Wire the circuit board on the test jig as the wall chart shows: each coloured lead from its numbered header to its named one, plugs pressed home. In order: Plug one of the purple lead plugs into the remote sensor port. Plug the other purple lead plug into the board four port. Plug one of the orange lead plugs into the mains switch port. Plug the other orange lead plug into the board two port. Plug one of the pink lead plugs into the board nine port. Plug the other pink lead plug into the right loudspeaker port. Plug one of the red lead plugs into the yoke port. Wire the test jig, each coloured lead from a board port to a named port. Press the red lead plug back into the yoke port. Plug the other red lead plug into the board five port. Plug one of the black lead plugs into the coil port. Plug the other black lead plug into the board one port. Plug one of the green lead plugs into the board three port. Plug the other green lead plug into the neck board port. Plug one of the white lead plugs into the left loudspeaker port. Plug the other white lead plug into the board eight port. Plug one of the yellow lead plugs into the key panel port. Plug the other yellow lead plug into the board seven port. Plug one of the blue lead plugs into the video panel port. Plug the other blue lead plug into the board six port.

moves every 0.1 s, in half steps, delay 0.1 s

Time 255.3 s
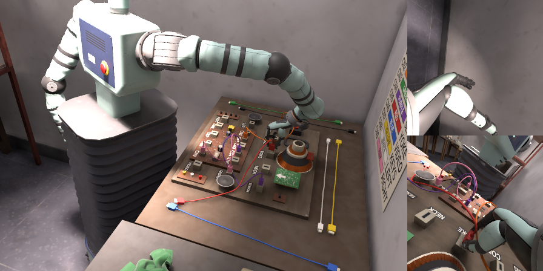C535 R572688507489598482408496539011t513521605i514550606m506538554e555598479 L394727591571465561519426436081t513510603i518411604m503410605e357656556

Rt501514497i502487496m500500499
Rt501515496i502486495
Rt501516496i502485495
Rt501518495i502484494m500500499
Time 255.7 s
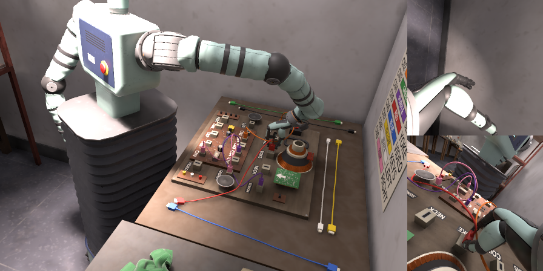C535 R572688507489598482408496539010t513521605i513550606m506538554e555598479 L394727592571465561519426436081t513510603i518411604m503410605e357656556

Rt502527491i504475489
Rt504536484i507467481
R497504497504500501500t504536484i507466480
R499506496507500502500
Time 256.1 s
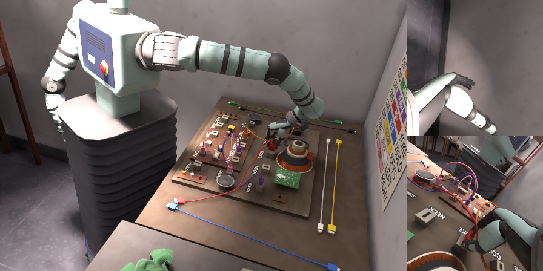C535 R572688507488598483408496539009t513522605i514549606m506538553e555598479 L394727592571465561519426436081t513510603i518411604m503410605e357656556

R497508497503500500500
R496510501497502497500
R499514501493502501500
R501514499496500510500
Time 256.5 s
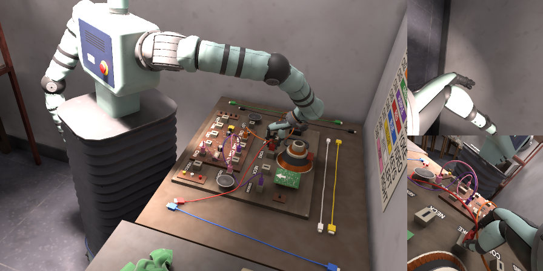C535 R572688507488598482408496540009t512522605i513549606m506538553e555599480 L394727591571465561519426436081t513510603i518411604m503410605e357656556

R503514497503500514500
R501514496507500513500
R499514496507500504500
R494512497504500493500
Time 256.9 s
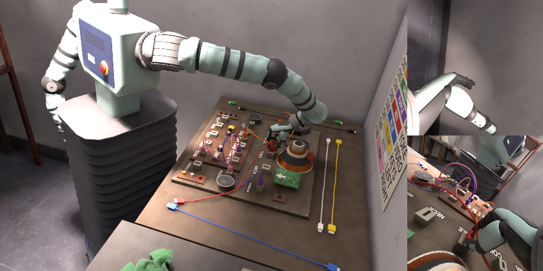C535 R572689507481597485409489540009t513522605i513550606m506538553e555603482 L394727592571465561519425436081t513510603i518411604m503410605e357656556

R493512498500500489500
R496514501494500489500
R497514503492498497500
R500514500494498508500
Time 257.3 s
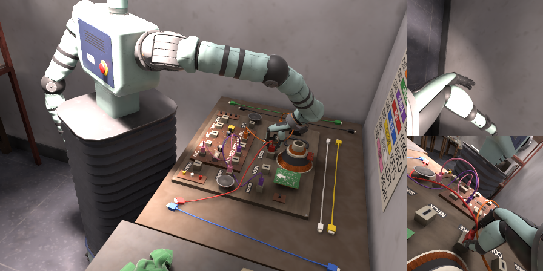C535 R572690507489598482408496539009t513522605i513549606m506538553e555600480 L394727591571465561519426436081t513510603i518411604m503410605e357656556

R501514499500498508500
R499514499504498501500
hold
hold
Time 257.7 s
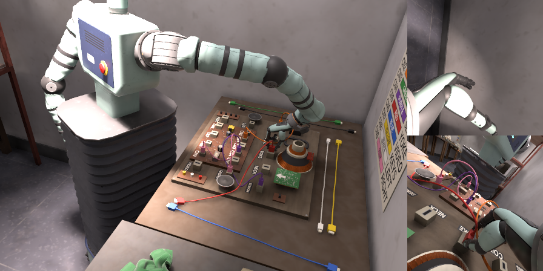C535 R572690507486598483408494539009t513522605i513549606m506538553e555602481 L394727591571465561519425436081t513510603i518411604m503410605e357656556

R499508499t503533486i506469482
R499504499500500500500t502526491i504475488
R497502500t501521494i503480492
R497498500t501517496i502484494
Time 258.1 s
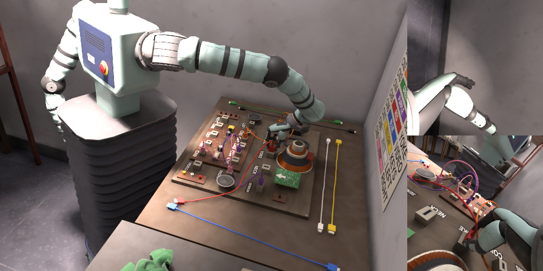C535 R572690507487598483408494539010t513521605i515549606m506538553e555601480 L394727592571465561519426436081t513510603i518411604m503410605e357656556

R499498499500500500500t501515496i501486495
R499498499t500513497i500488496
R499494501t501511498i501489497
R499490501t501510498i501490497
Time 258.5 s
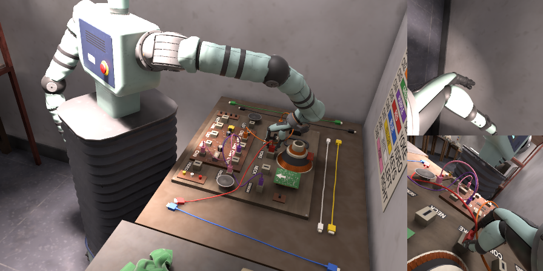C535 R572689507487598483408494539011t513521605i513550606m506538553e555600480 L394727591571465561519426436081t513510603i518411604m503410605e357656556

R499488501t501508499i501492498m500499502
R499484501m500499503
Rt501509498
Rm500500502
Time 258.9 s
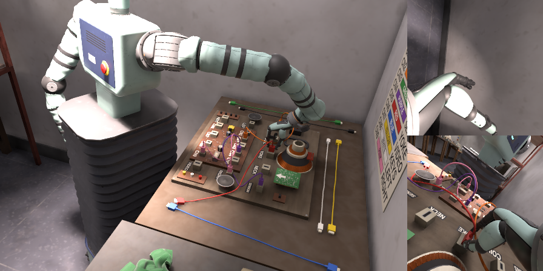C535 R572688507487598483408494539011t512521605i513551607m506537555e555599479 L395727591571465561519426436081t513510603i518411604m503410605e357656556

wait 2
Rt501504499i501496499
Rt500500501i500499500
Rt500499500i500501500m500500499
Rt500499500i500502500
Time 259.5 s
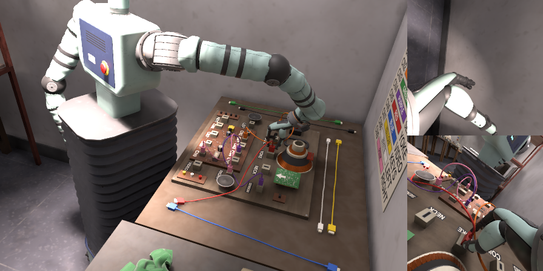C535 R572687507486598483408494539013t512519606i513552607m506537556e555599479 L395727591571465561519426436081t513510603i518411604m503410605e357656556

R499482499t500498499
R499462499t500497500i499503500
R497434500t500494500i499510499m500500502e499448482
R496410501t501494499i500510498m500501503e497432480
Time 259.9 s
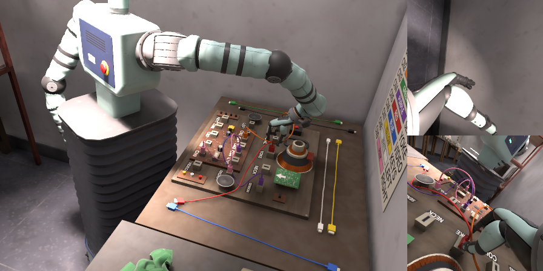C535 R572680507487598483408494539018t512516605i512556607m506537556e555592477 L395727591571465561519426436081t513510603i518411604m503410605e357656556

R496396501t500498499i500507499m500501503e495434474
R496392501t500502499m499501503
R494392500t500503500m499499504
R493400498i500499500
